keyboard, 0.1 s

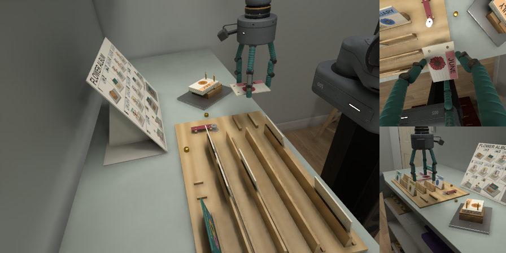R 162 325 650, 0 100 1, -62 -1 78, 87. Camera 461, -5 58 82, 100 9 0

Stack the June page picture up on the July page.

> x11
